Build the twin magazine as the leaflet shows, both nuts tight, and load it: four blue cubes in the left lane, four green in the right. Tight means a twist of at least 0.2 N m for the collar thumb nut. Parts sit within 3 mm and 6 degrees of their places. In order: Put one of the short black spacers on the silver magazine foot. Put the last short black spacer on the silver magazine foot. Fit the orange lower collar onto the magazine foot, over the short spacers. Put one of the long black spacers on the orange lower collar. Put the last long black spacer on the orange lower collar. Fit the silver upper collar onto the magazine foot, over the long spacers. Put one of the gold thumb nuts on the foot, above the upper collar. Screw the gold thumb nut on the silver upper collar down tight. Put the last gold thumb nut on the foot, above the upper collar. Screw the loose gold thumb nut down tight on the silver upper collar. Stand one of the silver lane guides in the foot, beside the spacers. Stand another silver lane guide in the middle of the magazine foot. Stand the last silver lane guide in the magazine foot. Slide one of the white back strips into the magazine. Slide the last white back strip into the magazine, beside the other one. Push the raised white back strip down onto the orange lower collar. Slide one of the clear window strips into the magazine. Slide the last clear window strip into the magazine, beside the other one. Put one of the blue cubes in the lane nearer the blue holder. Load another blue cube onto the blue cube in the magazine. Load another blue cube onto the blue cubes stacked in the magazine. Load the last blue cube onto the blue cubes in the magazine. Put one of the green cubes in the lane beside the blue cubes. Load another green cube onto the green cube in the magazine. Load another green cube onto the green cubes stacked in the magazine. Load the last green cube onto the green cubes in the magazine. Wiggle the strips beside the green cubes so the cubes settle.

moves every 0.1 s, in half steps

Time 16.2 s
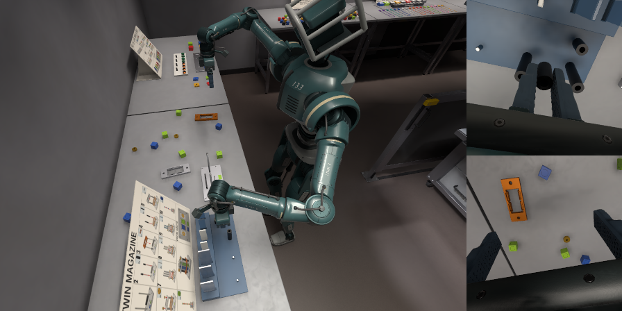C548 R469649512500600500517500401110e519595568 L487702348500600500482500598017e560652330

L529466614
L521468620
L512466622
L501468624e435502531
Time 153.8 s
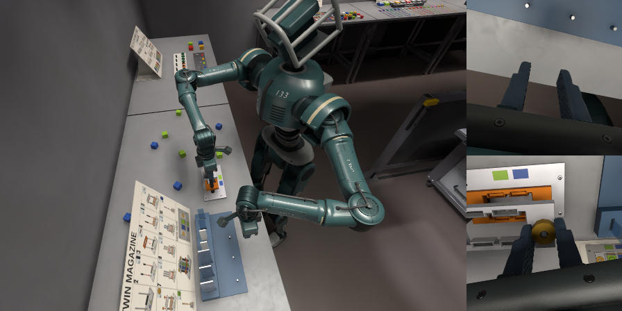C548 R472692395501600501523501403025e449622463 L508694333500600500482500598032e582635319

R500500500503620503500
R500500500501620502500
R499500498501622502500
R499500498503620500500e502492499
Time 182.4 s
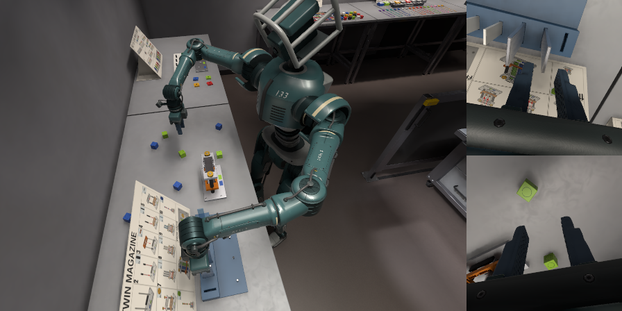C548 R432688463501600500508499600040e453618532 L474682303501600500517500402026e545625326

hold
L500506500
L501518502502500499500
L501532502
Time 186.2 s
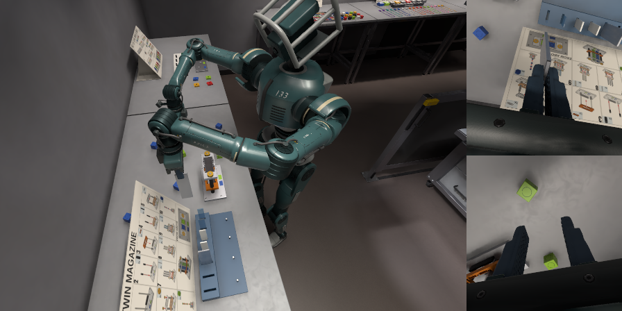C548 R432688463501600501508499600040e453618532 L456645362501600500517500402004e526607341

L513500619e487490519
L521500617
L530498615
L536498613
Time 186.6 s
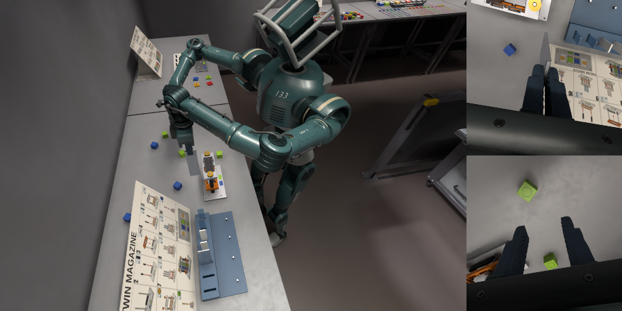C548 R432688463501600500508499600040e453618532 L461645387501600500517499402004e522605346

L539502610
L540514602e480492527
L538530590
L526540559
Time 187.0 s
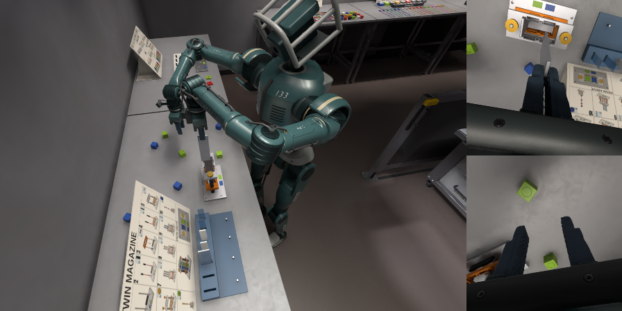C548 R432688463501600500508499600040e453618532 L470649408501600500517499401004e518604351

L510540525
L502526506
hold
hold
hold
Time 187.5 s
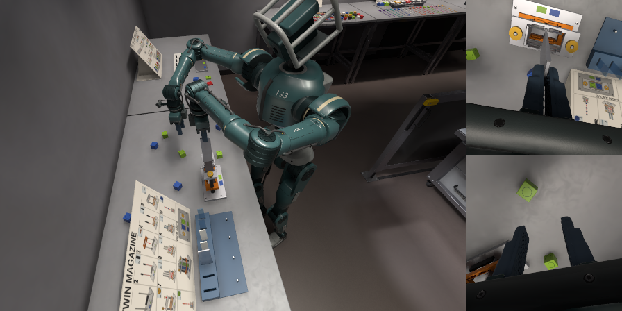C548 R432688463501600500508499600040e453618532 L470654409501600500517500402004e517607351

L499502498
L499506498
L500510500
L502510499
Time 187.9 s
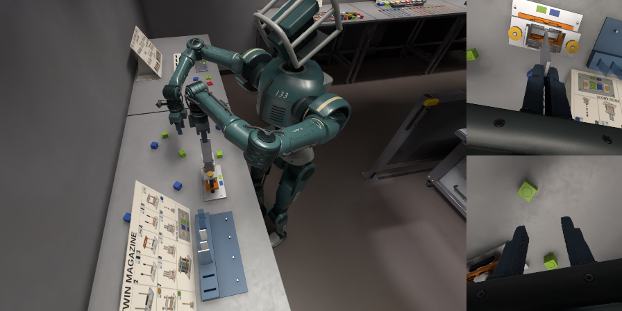C548 R432688463501600500508499600040e453618532 L470655409501600500517500402004e517607351

L502510499
L500510500
L498512501
L498512501
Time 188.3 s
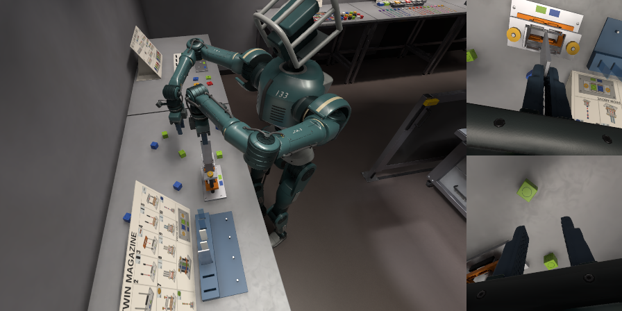C548 R432688463501600500508499600040e453618532 L470658409501600500517500402004e517609351

L500510500
L500510500
L500512500498500501500
L500512500
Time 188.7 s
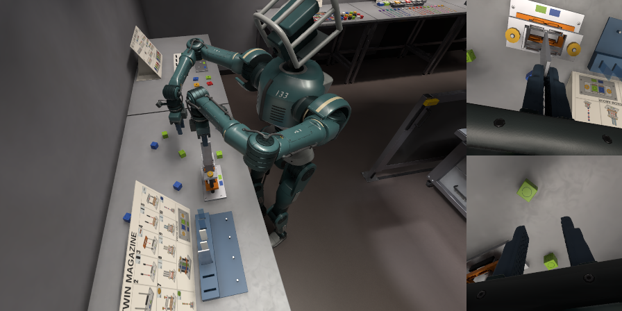C548 R432688463501600500508499600040e453618532 L470660409501600499517499402004e517610351

L502510499
L500510500
L500508500
hold
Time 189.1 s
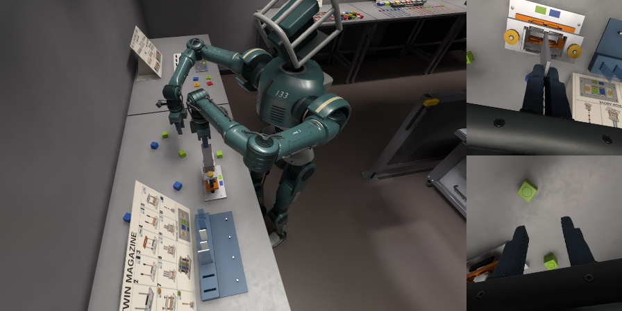C548 R432688463501600500508499600040e453618532 L470662409501600500517499402004e517611351

L500500500
hold
hold
L500520500
L500542500
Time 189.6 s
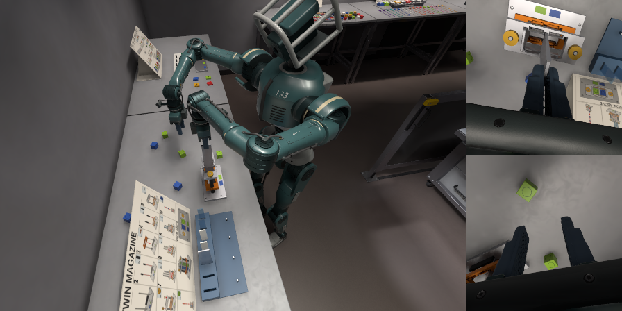C548 R432688463501600500508499600040e453618532 L470665409501600499517499402004e516612351

L499558498
L499564498e499528496
L500562500e497524500
L500552500
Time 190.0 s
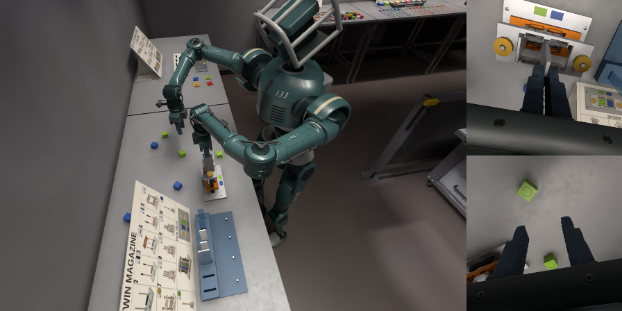C548 R432688463501600500508499600040e453618532 L470678409501600500517500402004e516618350

L502540499
L502530499
L502534499
L502542499
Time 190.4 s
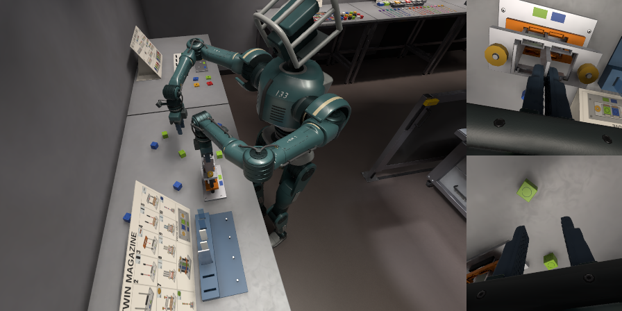C548 R432688463501600500508499600040e453618532 L470686409501600500517500401004e516622350

L502542499
L502538499
L502524499
hold
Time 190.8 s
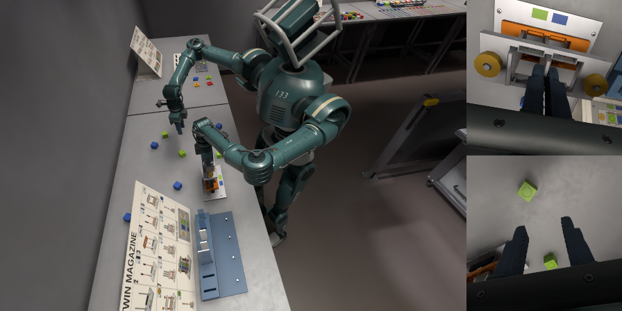C548 R432688463501600500508499600040e453618532 L470692409501600500517500401004e515626350

hold
L502504499503500500500
L502504499506500501500
L502504499500500503500
L502504499495500504500
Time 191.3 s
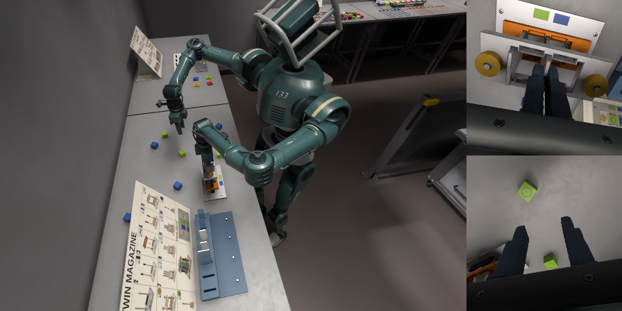C548 R432688463501600500508499600040e453618532 L470692409500600501517501401004e516626350

L502504499492500499500
L502504499493500495500
L502504499499500493500
L503504497505500493500
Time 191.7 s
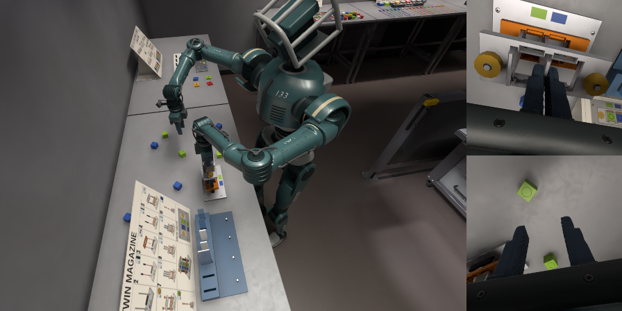C548 R432688463501600500508499600040e453618532 L470692409501600498517498401004e515626351

L503504497503500497500
L502504499500500500500
L502502499498500501500
hold
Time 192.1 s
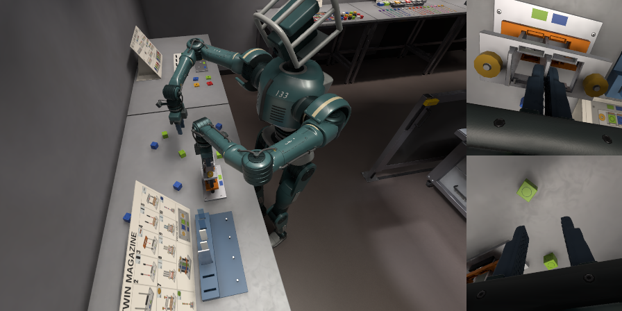C548 R432688463501600500508499600040e453618532 L470692409501600500517500401004e515626351

hold
hold
L500500500
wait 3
L500500500500500500522
L502502499
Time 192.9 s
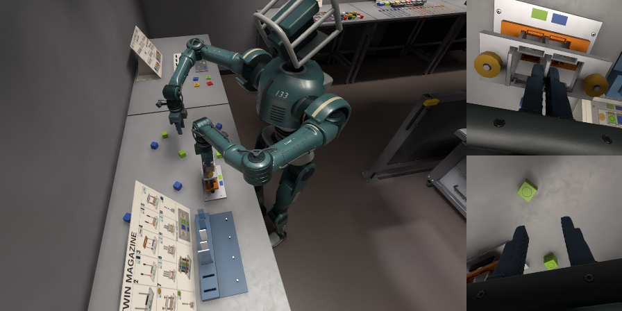C548 R432688463501600500508499600040e453618532 L470692409501600500517499401010e515626351

hold
hold
hold
hold
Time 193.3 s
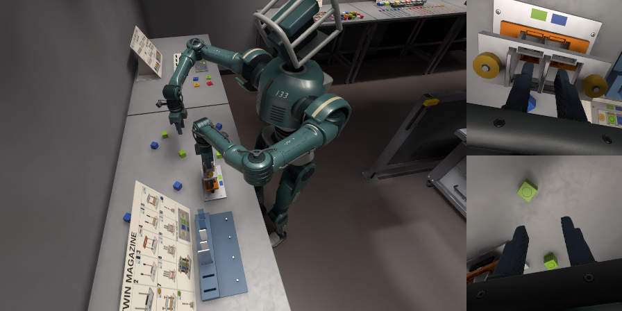C548 R432688463501600500508499600040e453618532 L470692409501600500517499401026e515627350

L500494500
L499474498
L499458483
L502456446
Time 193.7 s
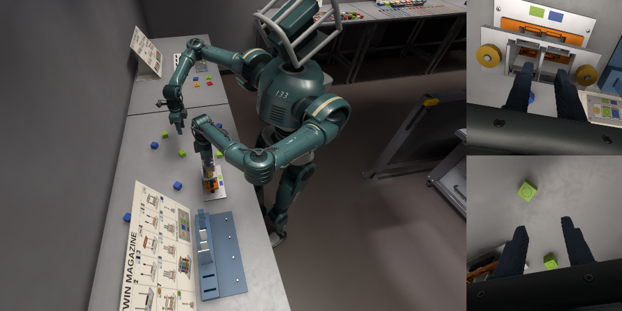C548 R432688463501600500508499600040e453618532 L470686406501600500517499401026e516624349

L504466411
L504480388
L502492379e558494444
L503496378e557496450
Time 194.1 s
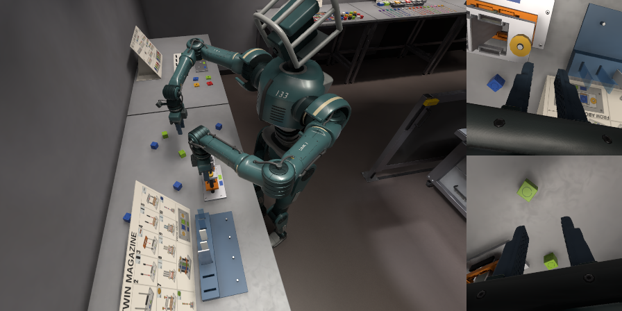C548 R432688463501600500508499600040e453618532 L471682382501600500517500401026e527622337

Re499500498 L503498375e558496457
L505498374e556498461
L503498375500498500500e551502468
L502494377e542496476
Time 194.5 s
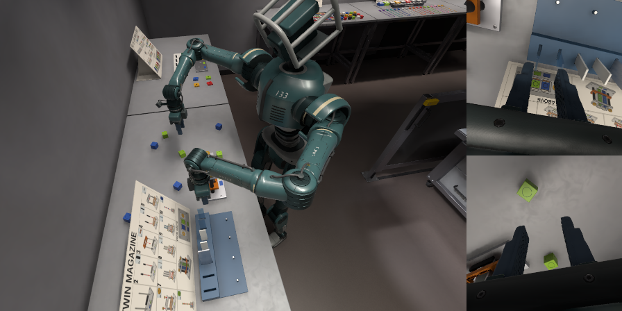C548 R432688463501600500508499600040e453618532 L471681355501600501518500402026e539622329

L503496375
L503496375
L503498378
L503500381
